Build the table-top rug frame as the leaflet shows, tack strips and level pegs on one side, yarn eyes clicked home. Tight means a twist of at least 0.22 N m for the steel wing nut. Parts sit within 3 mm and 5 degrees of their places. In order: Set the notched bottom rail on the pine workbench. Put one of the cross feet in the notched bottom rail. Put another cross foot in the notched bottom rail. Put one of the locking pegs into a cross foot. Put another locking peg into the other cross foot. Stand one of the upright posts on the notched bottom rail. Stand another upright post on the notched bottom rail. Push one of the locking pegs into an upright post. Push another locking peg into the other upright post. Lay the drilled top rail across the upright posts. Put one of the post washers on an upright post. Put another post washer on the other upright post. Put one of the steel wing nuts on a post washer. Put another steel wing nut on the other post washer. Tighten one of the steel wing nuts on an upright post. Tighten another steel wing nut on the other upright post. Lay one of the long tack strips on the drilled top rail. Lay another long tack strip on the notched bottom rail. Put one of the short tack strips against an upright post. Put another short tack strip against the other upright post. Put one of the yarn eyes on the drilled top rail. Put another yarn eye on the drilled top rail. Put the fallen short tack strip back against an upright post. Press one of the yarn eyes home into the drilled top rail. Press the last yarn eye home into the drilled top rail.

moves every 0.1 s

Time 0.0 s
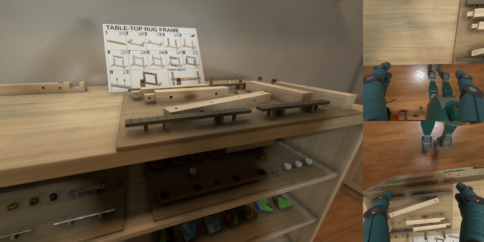C522 R523470295500600500402500478126t500425646i512574647m488574647e596426300 L419457315500600500598500521126t500575645i512426647m488426647e387417249 E487522

hold
R500497500e499502503 L500496500e498502502
R500489499501500500500e497503507 L500488499501500500500e496504505
R500480499e495499507 L500479498e496500506
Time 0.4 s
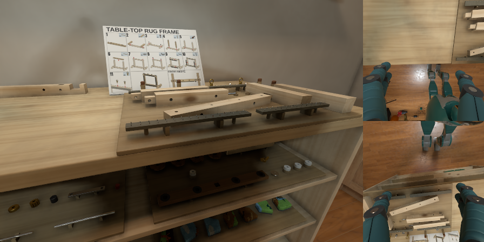C522 R523470294500600500402500478126t500425646i512574647m488574647e596430301 L419455314500600501598500521126t500575645i512426647m488426647e387420250 E487522

R500474499501500500500e494494505 L500473498501500501500e499494506
R500473499e495489502 L501471498e502489505
R501477498e497487499 L501475499e503487502
R500479499501500500500e498485496 L500478500500500500500e503485500
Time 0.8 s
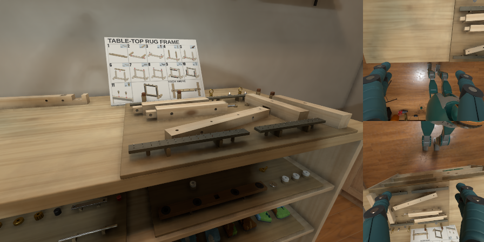C522 R523469292499600501402500478126t500425646i512574647m488574647e594436301 L420454312499600502598501521126t500575645i512426647m488426647e387427250 E487522

R500479500e499485494 L500480500e504484499
R500480500500500500500e499486493 L500480500e506484498
R500486501499500500500e498491493 L499487502e507488500
R499495503498500499500e498498494 L499498504498500500500e507495501
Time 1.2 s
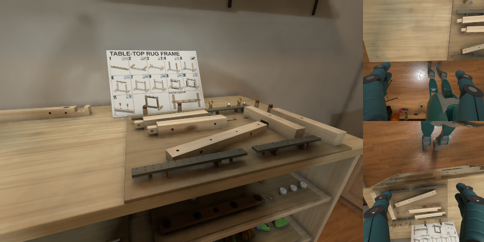C522 R523473291499600502402499478126t500425646i512574647m488574647e593442297 L420458311499600502598500521126t500575645i512426647m488426647e390432249 E487522

R499502503498500499500e498505499 L499506504e504503504
R500504502
L500504501
L501494499501500500500
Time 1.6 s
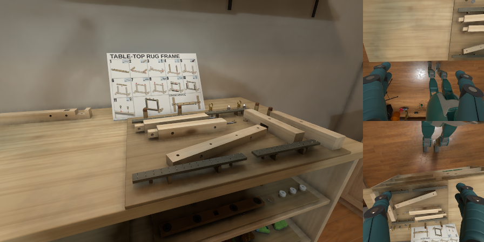C523 R523477292500600499402500478126t500425646i512574647m488574647e593447296 L420464312499600500598501521126t500575645i512426647m488426647e392436250 E487522

hold
hold
Le501491496
Le502484492
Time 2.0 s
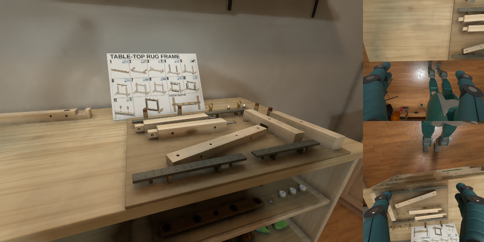C522 R523477292500600500402500478126t500425646i512574647m488574647e593447296 L420464312499600499598501521126t500575645i512426647m488426647e392435249 E487522

L500498500e503482492
Le503483491
Le503485492
Le504485493
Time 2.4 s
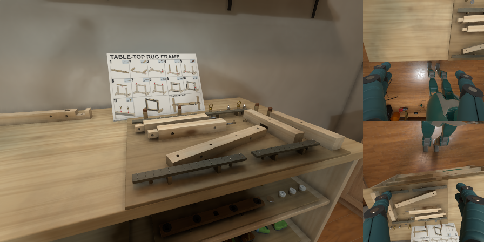C522 R523477292500600500402500478126t500425646i512574647m488574647e593446296 L420464312499600500598501521126t500575645i512426647m488426647e393428245 E487522

Le505485493
R501499500t500502500i500498500m500498500 L499499499500499499500t500497500i500503500m500503500e505484492
R511500501t500511500i500489500m500489500e513495492 L492501497501496494500t500489500i500511500m500511500e494493487
R524502504t500512500i500488500m500488500e529489482 L483505494502490487500t500488500i500512500m500512500
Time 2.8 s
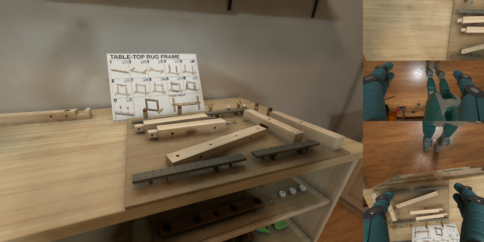C522 R527478292500600500402500478117t500432646i512566647m488566647e595446295 L418464311506600500597495525117t500568646i512434647m488434647e393423242 E487522

R536502505t500510499i500489499m500489499e540487473 L473506489504485480500t500490500i500511500m500511500
R543504505t500507499i500490499m500490499e543497471 L466510486505481475500t500493500i500511500m500511500
R546503506t500506500i500489500m500489500e541502469 L463511486505478473500t500494500i500511500m500511500
R546502506500500499500t500506500i500488500m500488500 L465509486505476474500t500494500i500511500m500511500
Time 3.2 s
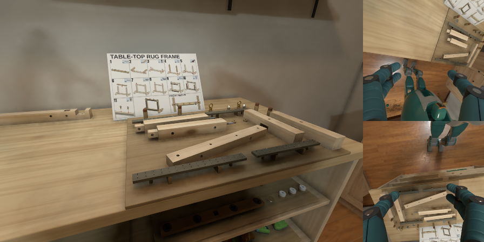C522 R545479295500600500402500478094t500442646i512553647m488553647e613444282 L404468306539591514576459550094t500558646i512447647m488447647e379431227 E487522

R542502505t500506500i500487500m500487500 L467512486504475475500t500494500i500511500m500511500
R535502505t500508500i500488500m500488500 L467514486504475476500t500493500i500511500m500511500
R521501503t500508500i500488500m500488500 L468513487504475477500t500492500i500511500m500511500
R508500501t500509500i500489500m500489500 L469513487503474477500t500491500i500512500m500512500
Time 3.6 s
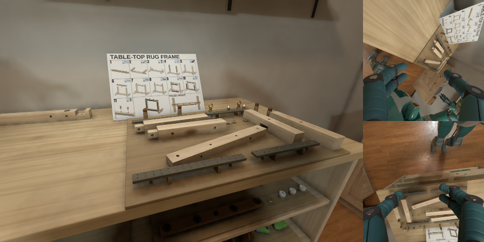C522 R558480297500600500402500478070t500451646i512538647m488538647e624444271 L391473301559571538533435569072t500549646i512460647m488460647e371440207 E487522

R501500500t500509500i500495500m500495500 L470514487503473478500t500491500i500510500m500510500
Rt500509500i500496500m500496500 L471514487503472478500t500491500i500505500m500505500
Rt500510500 L472514487503472479500t500491500i500503500m500503500
Rt500503500i500496500m500496500 L473514487503472479500t500496499i500503499m500503499
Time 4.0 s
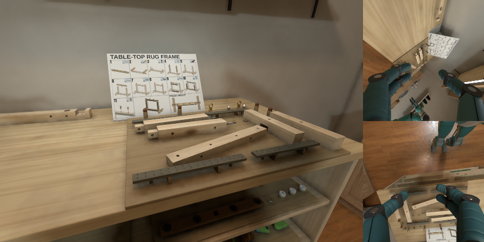C522 R558480297500600500402500478056t500461646i512533647m488533647e624444271 L380478296558552563487430570056t500540646i512467647m488467647e370444189 E487522

Rt500517497i500485497m500485497 L474514488503472479500t500484497i500514497m500514497
Rt500504500i500499500m500499500 L475514489503471480500t500495500i500501500m500501500
L476514489503471480500t500493499i500503500m500503500
Ri500507501m500507501 L476514488503471480500t500502501i500494501m500494501e507508472
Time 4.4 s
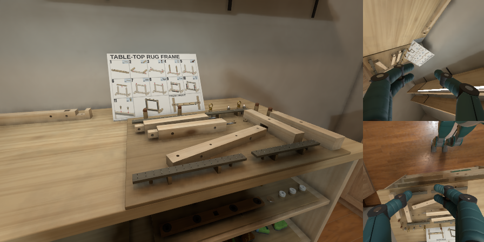C522 R558480297500600500402500478045t500468645i512530646m488530646e624444271 L367485291535531588434441547040t500530645i512473646m488473646e373445174 E487522

L476515489503472480500
L476515490503472479500
L476516490502471479500
L477514490502471479500
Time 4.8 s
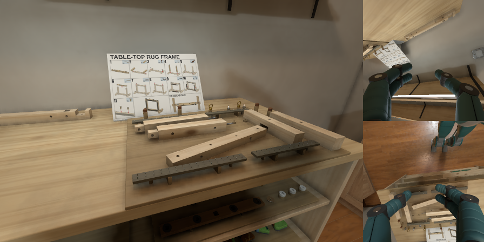C522 R558480297500600500402500478048t500467646i512532646m488532646e624444271 L355491287502521598406466509046t500532646i512469646m488469646e375452164 E487522

L479514491502473480500
L482515492502476482500
L484514494501477482500e511561490
L483513494501477482500e509546498
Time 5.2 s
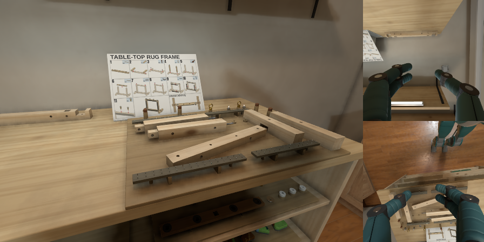C522 R558480297500600500402500478048t500467646i512532646m488532646e624444271 L346497284472523593404494473046t500532646i512469646m488469646e379475156 E487522

L482512494502477483500e504525502
L484509495502480486500e500512505
L487506495502485489500e498503505
L488507495501487489500e492480505
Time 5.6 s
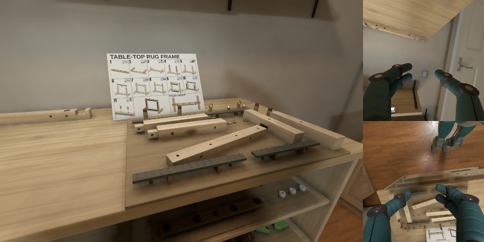C522 R558480297500600500402500478048t500467646i512532646m488532646e624444271 L340501281455527585414511450046t500532646i512469646m488469646e380483158 E487522

L489506496501487489500e488466508
L486509496501483486500e486462515
L480513494502477481500e485461523
L476513493503473478500e486464527
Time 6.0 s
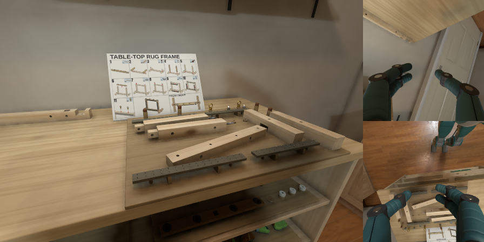C522 R558480297500600500402500478048t500467646i512532646m488532646e624444271 L331506279439539569439533428046t500532646i512469646m488469646e374467164 E487522

L475516491502473477500e488466530
L475517491502473476500e491465531
L475516492503474475500e494466532
L475517492502475475500e496473532
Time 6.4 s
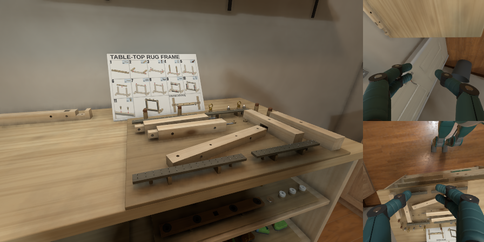C522 R558480297500600500402500478048t500467646i512532646m488532646e624444271 L320514274435561545486549414046t500532646i512469646m488469646e370452177 E487522

L474516492502475475500
L473517491502476474500
L474518491502477474500e496491530
L475518491503479475500e496499530
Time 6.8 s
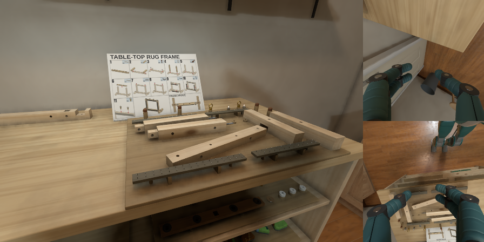C522 R558480297500600500402500478048t500467646i512532646m488532646e624444271 L309522270450582527535547419046t500532646i512469646m488469646e369445191 E487522

L476519491503480475500e497504532
R500499500 L477515493503482477500e497509533
L480514494503485480500
L484512495503488484500
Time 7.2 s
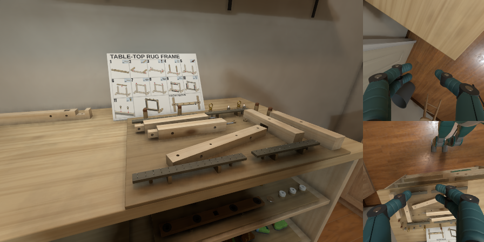C522 R558480297500600500402500478048t500467646i512532646m488532646e624444271 L300530267473594521567533434046t500532646i512469646m488469646e368449205 E487522

L491505498502493491500
hold
hold
hold
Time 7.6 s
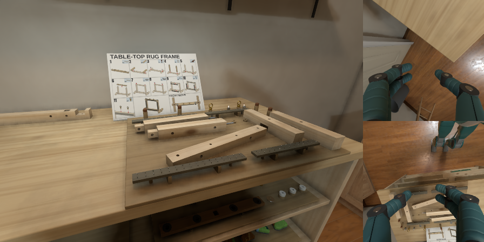C522 R558479297500600500402500478048t500467646i512532646m488532646e624444271 L299530267478595521571530437046t500532646i512469646m488469646e368452210 E487522

hold
hold
B501502496
B504506485
B508512472
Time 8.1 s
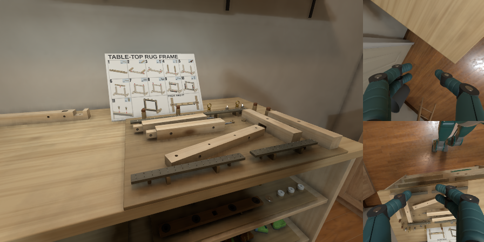C522 R558480297500600500402500478048t500467646i512532646m488532646e623444271 L299530267477595521571531437046t500532646i512469646m488469646e367452210 E487522

B513517459
B516522448
B519525439
B521528432
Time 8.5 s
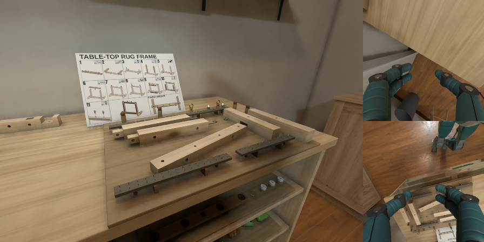C522 R558480297500600500402500478048t500467646i512532646m488532646e624444271 L299530267477595521571531437046t500532646i512469646m488469646e368452210 E487522

B522530428
B523530426
B523530426
B522529429
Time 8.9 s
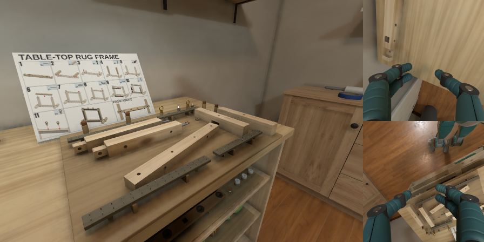C522 R558479297500600500402500478048t500467646i512532646m488532646e624444269 L299530267477595521571531437046t500532646i512469646m488469646e366452214 E487522

B520526435
B518523443
B515519452
B511515464
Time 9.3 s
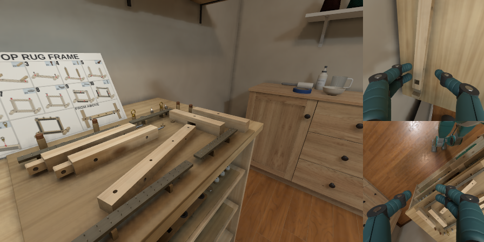C522 R558479297500600500402500478048t500467646i512532646m488532646e624444270 L299530267477595520571530437046t500532646i512469646m488469646e367452212 E487522

B506510477
B502504490
hold
hold
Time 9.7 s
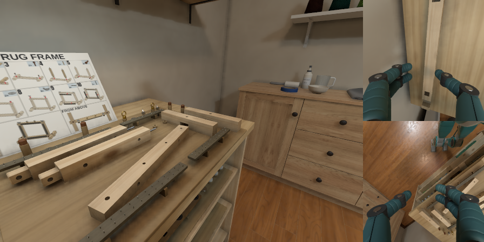C522 R558479297500600500402500478048t500467646i512532646m488532646e624444271 L299530267477595520571531437046t500532646i512469646m488469646e368452210 E487522

hold
hold
hold
hold
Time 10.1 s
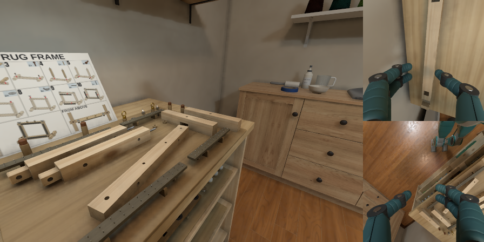C522 R558480297500600500402500478048t500467646i512532646m488532646e624444271 L299530267477595521571531437046t500532646i512469646m488469646e368452209 E487522

hold
L501513502
L501527505
L500533506
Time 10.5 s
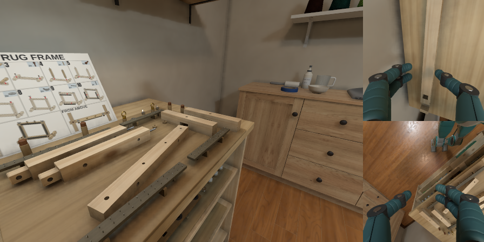C522 R558480297500600500402500478048t500467646i512532646m488532646e624444271 L299536268477595521571531437046t500532646i512469646m488469646e368455212 E487522

L500529505500501501500
L501518503
hold
hold
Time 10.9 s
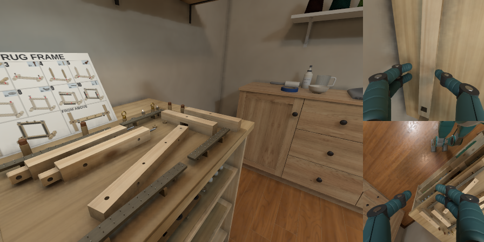C522 R558479297500600500402500478048t500467646i512532646m488532646e624444271 L299544269477595521570531436046t500532646i512469646m488469646e368460214 E487522

hold
L504507503501500500500
L507514506
L506518505
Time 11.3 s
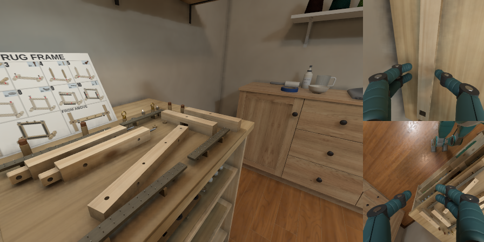C522 R558480297500600500402500478048t500467646i512532646m488532646e624444271 L301546270477595522571532437046t500532646i512469646m488469646e367460215 E487522

L502518502
L501514501
L500509500
L500504500
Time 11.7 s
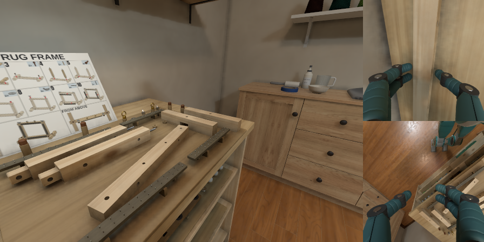C522 R558480297500600500402500478048t500467646i512532646m488532646e624444271 L302553271477595522571532437046t500532646i512469646m488469646e368464216 E487522

L500502500
hold
hold
Lt500496500i500504500m500504500
Lt500488500i500512500m500512500
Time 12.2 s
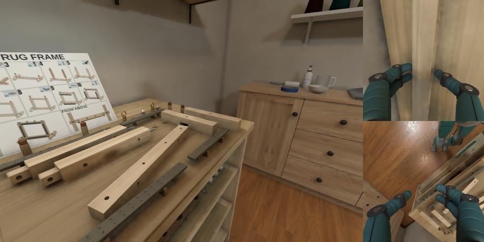C522 R558480297500600500402500478048t500467646i512532646m488532646e624444271 L302554271477595522571532437044t500531646i512470646m488470646e368464217 E487522

Lt500488500
Lt500497499i500502499m500502499
Lt500480491i500515494m500515494
Lt500463479i500529487m500529487
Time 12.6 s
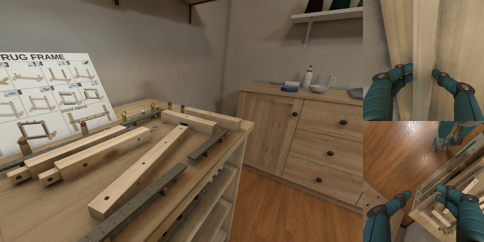C522 R558480297500600500402500478048t500467646i512532646m488532646e624444271 L302554271477595522571532437035t500526646i512474647m488474647e368464217 E487522

L500499500t500457473i500535484m500535484
L500496500t500459474
L500492500t500457472i500537483m500537483
L501484500t500458473
